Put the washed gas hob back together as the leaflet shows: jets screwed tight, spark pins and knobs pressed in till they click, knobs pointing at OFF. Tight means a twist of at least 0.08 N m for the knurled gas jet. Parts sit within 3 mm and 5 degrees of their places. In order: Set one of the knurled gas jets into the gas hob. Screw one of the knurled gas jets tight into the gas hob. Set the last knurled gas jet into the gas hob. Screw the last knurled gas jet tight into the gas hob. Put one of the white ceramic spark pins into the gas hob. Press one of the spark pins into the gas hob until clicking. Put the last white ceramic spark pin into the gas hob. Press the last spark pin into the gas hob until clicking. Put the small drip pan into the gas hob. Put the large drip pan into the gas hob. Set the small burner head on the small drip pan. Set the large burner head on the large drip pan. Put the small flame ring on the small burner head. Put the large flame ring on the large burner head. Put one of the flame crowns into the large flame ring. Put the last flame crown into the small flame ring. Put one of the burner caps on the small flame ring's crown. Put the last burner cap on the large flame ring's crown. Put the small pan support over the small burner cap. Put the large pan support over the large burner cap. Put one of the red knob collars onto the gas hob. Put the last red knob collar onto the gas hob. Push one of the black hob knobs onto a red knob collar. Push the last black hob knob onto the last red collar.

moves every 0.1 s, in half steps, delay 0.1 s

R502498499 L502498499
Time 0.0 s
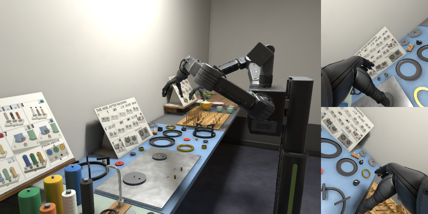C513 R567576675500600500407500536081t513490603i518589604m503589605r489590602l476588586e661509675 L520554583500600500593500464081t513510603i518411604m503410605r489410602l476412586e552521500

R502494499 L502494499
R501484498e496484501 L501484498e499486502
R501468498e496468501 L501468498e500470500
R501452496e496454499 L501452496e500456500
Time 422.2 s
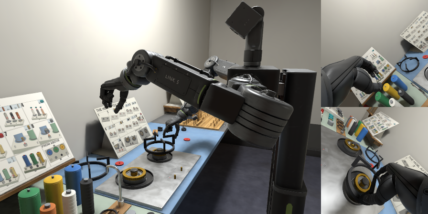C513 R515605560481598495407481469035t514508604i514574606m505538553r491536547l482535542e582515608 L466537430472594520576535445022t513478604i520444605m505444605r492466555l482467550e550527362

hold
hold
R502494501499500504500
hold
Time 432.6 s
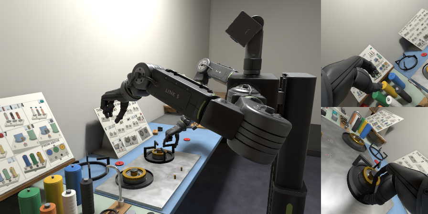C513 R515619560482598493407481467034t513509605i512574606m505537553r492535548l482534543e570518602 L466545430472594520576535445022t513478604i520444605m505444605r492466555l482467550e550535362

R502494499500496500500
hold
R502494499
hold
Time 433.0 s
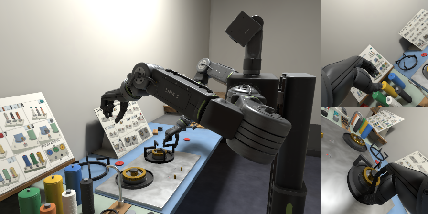C513 R515619560483598493408482466035t513509605i512574606m505537553r492535548l482535543e570517602 L466545430472594520576535445022t513478604i520444605m505444605r492466555l482467550e550535362

hold
R502496499499500504500
R502498499
R503500497
R502502499499500504500
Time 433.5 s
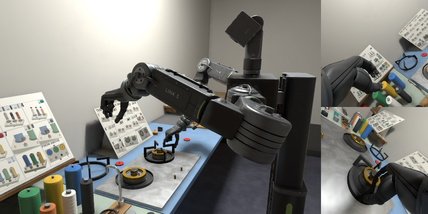C513 R515619560482598493408481466035t513508605i512574606m505537553r492535548l482535543e570518602 L466545430472594520576535445022t513478604i520444605m505444605r492466555l482467550e550535362

R502504499t501537490i504465493r500501499
hold
hold
hold
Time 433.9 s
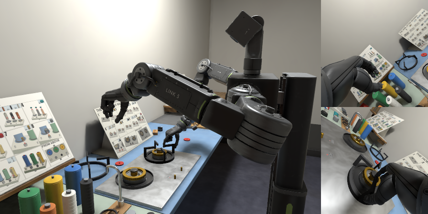C513 R515619560481598493408480466035t513509605i512574606m505537553r492536547l482535543e570518602 L466545430472594520576535445022t513478604i520444605m505444605r492466555l482467550e550535362

R502502499498500501500t500519497i502481499
Rt500501500i500500501
Rt500499500i500501500
Rt500499500i500501500
Rt500499500i500501500
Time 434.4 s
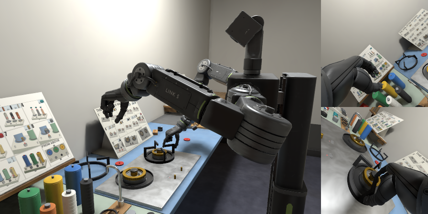C513 R515619560481598492408480466039t512506604i512577606m505537553r492536547l482535543e570519603 L466545430472594520576535445022t513478604i520444605m505444605r492466555l482467550e550535362

Rt500498500i500502500
Rt501492500i501507500m500499503r500499503l500500502
Ri501507500m500500505l500499503
Rt500496500i501504500m500500505r500498506l501497504
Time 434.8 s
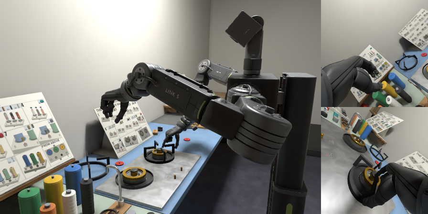C513 R515620560481598492408479466046t513501604i512582606m505537555r492535548l482535544e571519603 L466545430472594520576535445022t513478604i520444605m505444605r492466555l482467550e550535362

Ri500499500m500500505l501499504
Rt500501500i500497500m500500504r500500503l500500503
Rt500501500i500496500m500500504r500500502l500500502
Rt500501500m500500502r500500502
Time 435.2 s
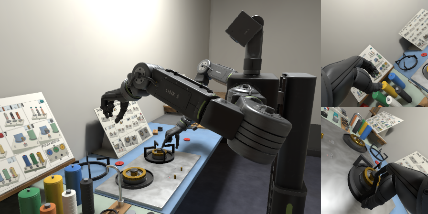C513 R515620560481598492408479466047t513499604i512580606m505537561r492534553l482533549e571519603 L466545430472594520576535445022t513478604i520444605m505444605r492466555l482467550e550535362

R502496501l500500501
R502480501l500500501
R502462501r500500501
R502444501e527458501
R504434499e532450498
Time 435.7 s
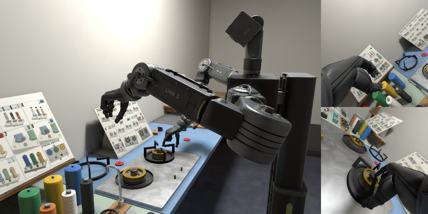C513 R515616560481598492408479466046t513499604i513579606m505537562r492534555l482533550e573515603 L466545430472594520576535445022t513478604i520444605m505444605r492466555l482467550e550535362

R504418499e538434492
R504404499
R502406501
R502422501
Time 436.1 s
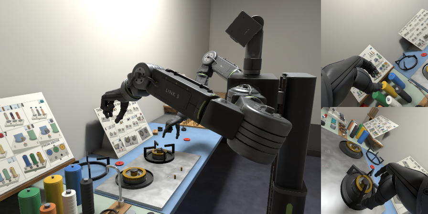C513 R515601560481598492408479466046t513499604i513579606m505537562r492534556l482533550e581502601 L466545430472594520576535445022t513478604i520444605m505444605r492466555l482467550e550535362

R502454501
R502478501
hold
hold
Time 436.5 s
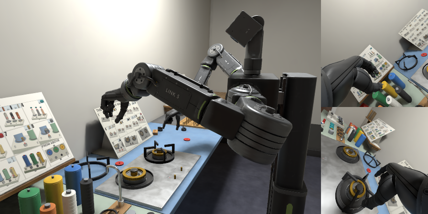C513 R515593559481598492408479466046t513499604i513579606m505537562r492534556l482533550e584498599 L466545430472594520576535445022t513478604i520444605m505444605r492466555l482467550e550535362

hold
hold
R503496505502502501500
R499490518501508502500
R498480539498516506500e535500509
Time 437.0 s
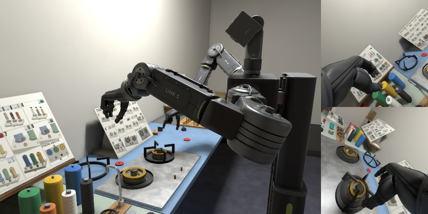C513 R515592560481598493408479467046t513499604i513579606m505537562r492534556l482533550e584497599 L466545430472594520576535445022t513478604i520444605m505444605r492466555l482467550e550535362

R498468562495526509500e563508521
R503458582493534511500e586516525
R508452591488542513500e602526528
R512452592481546516500e614544529
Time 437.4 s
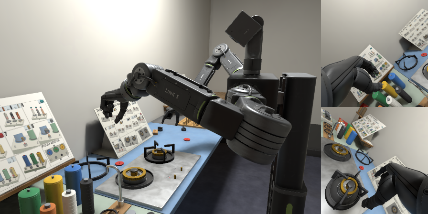C513 R515587571475596493405474483046t513499604i512579606m505537562r492534556l482533550e599499603 L466545430472594520576535445022t513478604i520444605m505444605r492466555l482467550e550535362

R514454587472546517500e621566529
R514462572466544518500e617594528
R508472554462538519500e601616523
R499486533462532519500e578634519
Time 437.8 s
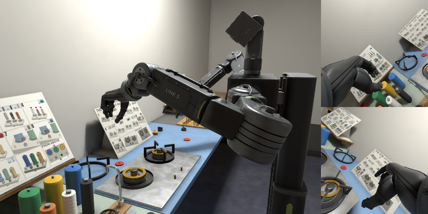C513 R516579586462591486408464515046t513499604i512579606m505537562r492534556l482533550e620514608 L466545430472594520576535445022t513478604i520444605m505444605r492466555l482467550e550535362

R488502513469524516500e546646513
R473520491478514511500e513650512
R461532469489504503500e480646505
R449538443499494496500e448632502
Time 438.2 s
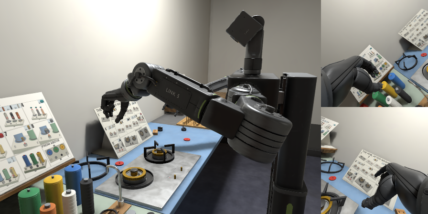C513 R513579588451584475415460534046t513499604i512579606m505537562r492534556l482533550e625540610 L466545431472594520576535445022t513478604i520444605m505444605r492466555l482467550e550535362

R441536418506482491500e419608501
R438526394513470489500e399582499
R440516378520462489500e383560495
R448506372526456488500e378540490
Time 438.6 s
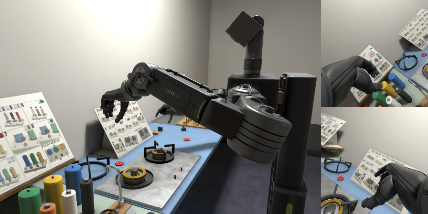C513 R503586573459587473409464522046t513499604i512579606m505537562r492534556l482533550e608557610 L466545431472594520576535445022t513478604i520444605m505444605r492466555l482467550e550535362

R459500375530452489500e379520486
R471494384532452490500e384500483
R482494400533456492500e400488485
R489494418531462494500e415480485
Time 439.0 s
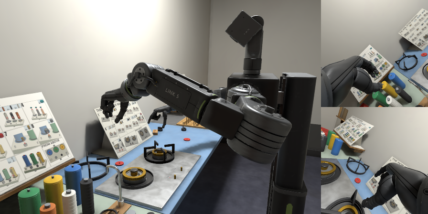C513 R496587553471593479405469493046t513499604i512579606m505537562r492534556l482533550e592559608 L466545430472594520576535445022t513478604i520444605m505444605r492466555l482467550e550535362

R494494438526470495500e431480486
R499494458519478497500e453482489
R500496475511486497500
R503498490504494499500
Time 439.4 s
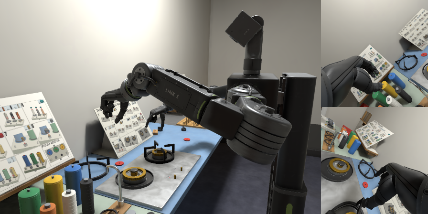C513 R494586541478597490408476469046t513499604i512579606m505537562r492534556l482533550e579556606 L466545430472594520576535445022t513478604i520444605m505444605r492466555l482467550e550535362

hold
hold
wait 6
L504496501
R502488501e500488500 L504486501e498488501
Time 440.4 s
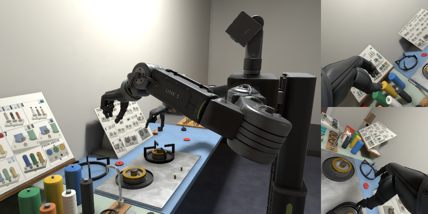C513 R494586540478597492409477466046t513499604i512579606m505537562r492534556l482533550e577555605 L466545430472594520576535445022t513478604i520444605m505444605r492466555l482467550e550535362

R502470501e500470500 L502470501e498472501
R504454501e500454500 L502456501e498454499
R504452501e500452500 L504450501e498450499
R504460501e500460500 L504458501e498458499
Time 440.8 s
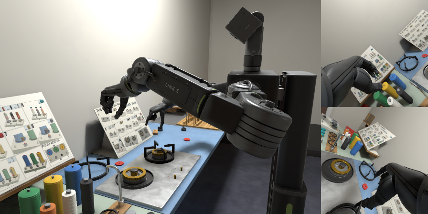C513 R494581540478597492409477466046t513499604i512579606m505537562r492534556l482533550e578549605 L466539430472594520576535445022t513478604i520444605m505444605r492466555l482467550e550529362

R502476501
hold
hold
hold
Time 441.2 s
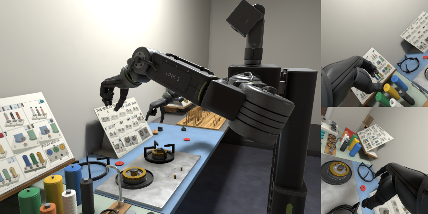C513 R494577540478597492409477466046t513499604i512579606m505537562r492534556l482533550e577546605 L466535430472594520576535445022t513478604i520444605m505444605r492466555l482467550e550526362

hold
B501499500
B507494500
B518484500
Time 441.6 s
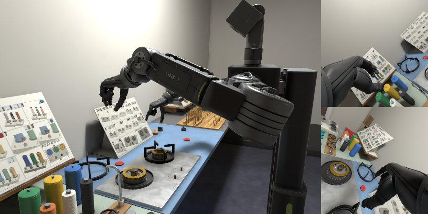C513 R494576540478597492409477466046t513499604i512579606m505537562r492534556l482533550e577546607 L466535431471594520576535445022t513478604i520444605m505444605r492466555l482467550e549526364

B529474500
B537467500
B540465499
B537468499
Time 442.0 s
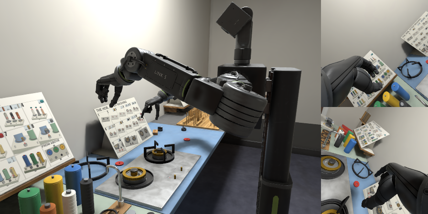C513 R485577559478597492409477467046t513499604i512579606m505537562r492534556l482533550e568546624 L456535450472594520576535445022t513478604i520444605m505444605r492466555l482467550e540526381

B529475500
B518485500
hold
hold
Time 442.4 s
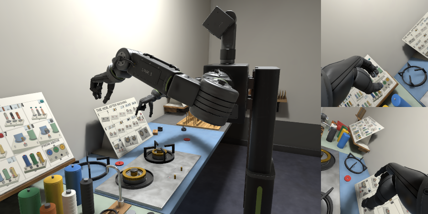C513 R479577569478597491409477467046t513499604i512579606m505537562r492534556l482533550e563546633 L451535460472594520576535445022t513478604i520444605m505444605r492466555l482467550e535526390

hold
hold
hold
hold
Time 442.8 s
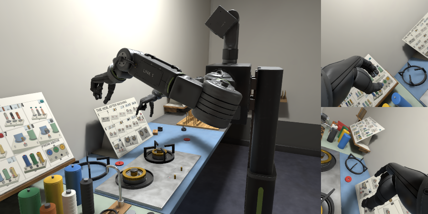C513 R479577567478597492409477466046t513499604i512579606m505537562r492534556l482533550e563546633 L451535458472594520576535445022t513478604i520444605m505444605r492466555l482467550e535526390

hold
hold
hold
hold
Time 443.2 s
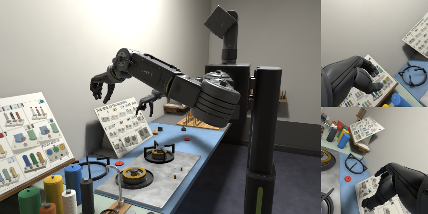C513 R480577567478597492409477466046t513499604i512579606m505537562r492534556l482533550e563546633 L451535458472594520576535445022t513478604i520444605m505444605r492466555l482467550e535526390

R501500502
hold
R494502492t500497500i500503500
R474508474
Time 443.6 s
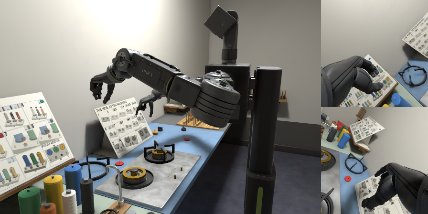C513 R479577567478597492409477467047t512499604i512580606m505537562r492534556l482533550e562546633 L451535458472594520576535445022t513478604i520444605m505444605r492466555l482467550e535526390

R449518451
R425528432
R412536420
R407542415
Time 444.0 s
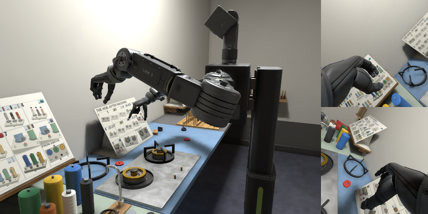C513 R467581557479597492409477466050t512497604i512582606m505537562r492534556l482533550e549551624 L451535458472594520576535445022t513478604i520444605m505444605r492466555l482467550e535526390

R410544413e410526411
R411548414
R413552416
R414560421
